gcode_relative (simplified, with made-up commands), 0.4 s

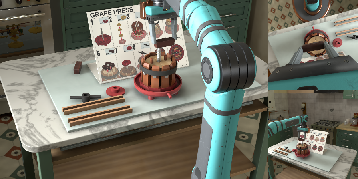R 486 -158 235, -23 5 -97, 23 97 0, 71. Camera -651 797 914, 69 -50 -52, -58 -81 1

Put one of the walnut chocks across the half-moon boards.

G91 G1 X-0.3 Y5.3 Z-3.4 A0.0 B0.0 C0.0 S60.2
